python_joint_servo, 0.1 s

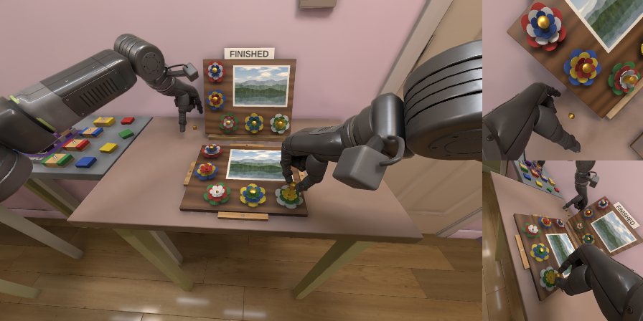R joints 124 48 -77 126 -93 74 -136, 457 -82 914, 3 3 -100, 77 63 4, 2, tips 15 34 125, 16 57 126, 7 44 64, -10 41 58, -22 42 52. L joints 118 33 -85 66 82 -68 21, 730 191 889, 0 0 -100, -97 26 0, 72, tips 16 12 123, 15 -105 124, 6 -44 74, -10 -40 66, -21 -39 60. Torso joints 104. Base. Head 3 26. Camera 240 5 1169, 73 5 -68, 5 -100 -2
right.servo_j([2.157, 0.835, -1.344, 2.204, -1.625, 1.289, -2.374])
right.gripper.move(0.002)
right.move_thumb(0.015, 0.034, 0.125)
right.move_index(0.016, 0.057, 0.126)
right.move_middle(0.007, 0.044, 0.064)
right.move_ring(-0.010, 0.041, 0.058)
right.move_little(-0.022, 0.042, 0.052)
left.servo_j([2.064, 0.569, -1.492, 1.157, 1.427, -1.189, 0.363])
left.gripper.move(0.072)
left.move_thumb(0.016, 0.012, 0.123)
left.move_index(0.015, -0.105, 0.124)
left.move_middle(0.006, -0.044, 0.074)
left.move_ring(-0.010, -0.040, 0.066)
left.move_little(-0.021, -0.039, 0.060)
torso.move(0.104)
base.move(0.000, 0.000, 0.000)
head.move(0.051, 0.449)

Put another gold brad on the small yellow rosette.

right.servo_j([2.150, 0.832, -1.349, 2.212, -1.638, 1.285, -2.362])
right.gripper.move(0.000)
right.move_thumb(0.016, 0.042, 0.122)
right.move_index(0.017, 0.049, 0.123)
right.move_middle(0.006, 0.044, 0.064)
right.move_little(-0.021, 0.041, 0.053)
left.move_thumb(0.015, 0.013, 0.123)
left.move_ring(-0.010, -0.040, 0.067)
left.move_little(-0.020, -0.039, 0.060)
head.move(0.053, 0.449)
